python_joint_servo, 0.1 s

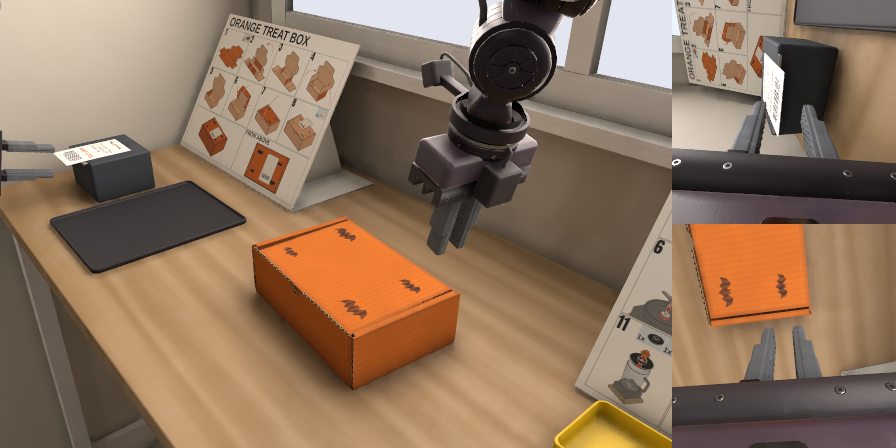R joints 68 52 -88 95 -65 -5 47, 476 -188 165, 4 25 -97, 99 -14 0, 17. L joints -25 61 -65 59 78 13 2, 262 532 78, 97 -1 -26, -26 0 -97, 34. Torso joints 904. Base. Camera 38 -542 471, 56 69 -47, 78 -63 0
right.servo_j([1.185, 0.899, -1.528, 1.656, -1.127, -0.085, 0.822])
right.gripper.move(0.017)
left.servo_j([-0.428, 1.058, -1.138, 1.029, 1.369, 0.226, 0.029])
left.gripper.move(0.034)
torso.move(0.904)
base.move(0.000, 0.000, 0.000)

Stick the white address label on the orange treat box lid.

right.servo_j([1.186, 0.901, -1.527, 1.660, -1.128, -0.086, 0.824])
left.servo_j([-0.449, 1.063, -1.054, 1.063, 1.309, 0.258, -0.013])
